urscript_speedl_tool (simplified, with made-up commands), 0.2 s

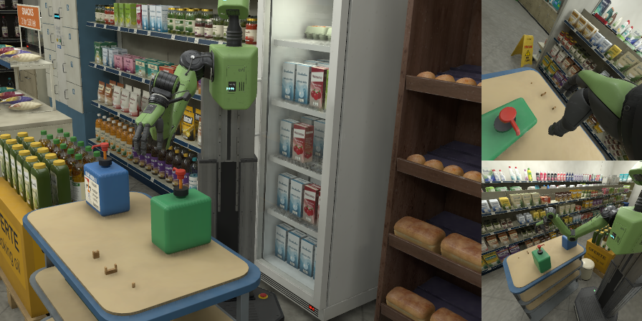R -271 470 1647, -1 100 -6, -47 -6 -88, 76, tips 15 1 124, 24 92 125, 6 92 126, -10 40 66. Base. Camera 801, 1 29 96, 100 -2 0

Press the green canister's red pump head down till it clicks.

halt
